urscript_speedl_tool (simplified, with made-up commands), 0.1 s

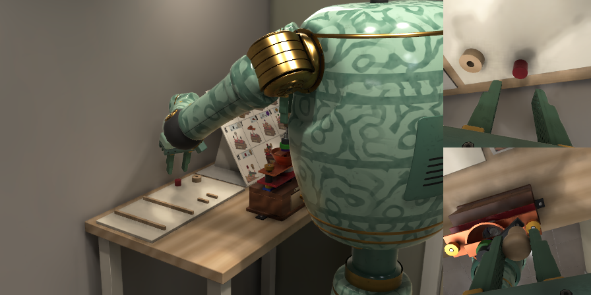R 179 471 1635, 0 100 -1, 64 0 77, 28. L -128 636 1687, -15 94 31, -89 0 -45, 36. Base. Camera 697, 0 32 95, 100 0 0

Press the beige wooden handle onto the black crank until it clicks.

right: speedl(in_tool([0.002, 0.000, 0.048, 0.00, 0.00, 0.00]), a=5)
right: rq_move(255)
left: speedl(in_tool([0.000, 0.000, 0.000, 0.00, 0.00, 0.00]), a=5)
left: rq_move(171)
set_base([0.000, 0.000, 0.00])
